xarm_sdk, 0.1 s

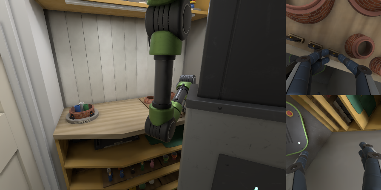R 310 -108 737, 45 8 -89, 89 -4 45, 126, tips 0 -75 146, 12 74 147, -12 74 147. L 462 154 859, 13 12 -98, 87 -49 5, 20, tips 0 20 145, 12 -19 147, -12 -16 146. Base. Camera -397 110 1239, 87 37 -32, 39 -92 0
right.set_servo_cartesian([310.0, -108.2, 737.5, 153.4, -5.4, 90.1])
right.set_gripper_position(850)
right.move_thumb(0.0, -74.9, 145.6)
right.move_index(11.5, 73.7, 146.7)
right.move_middle(-11.5, 73.7, 146.7)
left.set_servo_cartesian([461.8, 154.5, 859.1, 176.9, -9.5, 61.0])
left.set_gripper_position(137)
left.move_thumb(0.0, 19.7, 145.3)
left.move_index(11.5, -18.9, 147.2)
left.move_middle(-11.5, -16.5, 146.2)
base.move(0.0, 0.0, 0.0)

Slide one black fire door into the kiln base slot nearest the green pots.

right.set_servo_cartesian([310.1, -108.3, 737.5, 153.4, -5.4, 90.1])
right.move_index(11.5, 73.6, 146.8)
right.move_middle(-11.5, 73.6, 146.8)
left.set_servo_cartesian([461.1, 155.1, 872.2, 176.9, -9.5, 61.0])
left.set_gripper_position(27)
left.move_thumb(0.0, 15.0, 144.4)
left.move_index(11.5, -14.0, 145.2)
left.move_middle(-11.5, -13.9, 145.5)
